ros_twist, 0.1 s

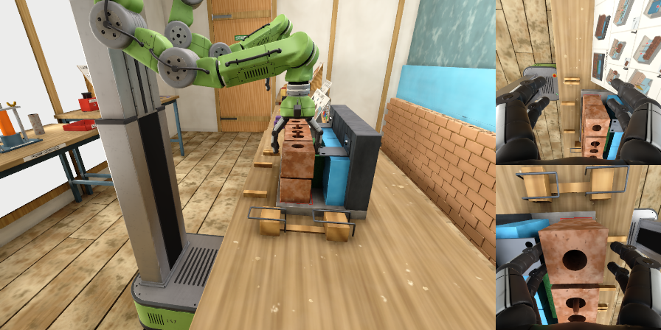R 485 -151 930, 1 0 -100, -100 1 -1, 98, tips 19 -57 146, 18 57 147, -18 57 147, -18 -57 147. L 415 375 1047, 0 0 -100, 100 -1 0, 98, tips 18 57 146, 18 -57 146, -18 -56 147, -18 57 146. Base. Camera 465 -826 1167, -17 90 -40, 99 17 -3

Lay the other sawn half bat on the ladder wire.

right_twist: {linear: {x: -0.006, y: 0.000, z: 0.071}, angular: {x: 0.00, y: 0.00, z: 0.00}}
right_gripper: {position: 0.102}
right_thumb: {thumb_x: 0.000, thumb_y: 0.000, thumb_z: 0.000}
right_index: {index_x: 0.000, index_y: 0.000, index_z: 0.000}
right_middle: {middle_x: 0.000, middle_y: 0.000, middle_z: 0.000}
right_ring: {ring_x: 0.000, ring_y: -0.012, ring_z: 0.001}
left_twist: {linear: {x: 0.000, y: 0.000, z: 0.000}, angular: {x: 0.00, y: 0.00, z: 0.00}}
left_gripper: {position: 0.098}
left_thumb: {thumb_x: 0.000, thumb_y: 0.000, thumb_z: 0.000}
left_index: {index_x: 0.000, index_y: 0.000, index_z: 0.000}
left_middle: {middle_x: 0.000, middle_y: 0.000, middle_z: 0.000}
left_ring: {ring_x: 0.000, ring_y: 0.000, ring_z: 0.000}
cmd_vel: {linear: {x: 0.000, y: 0.000}, angular: {z: 0.00}}
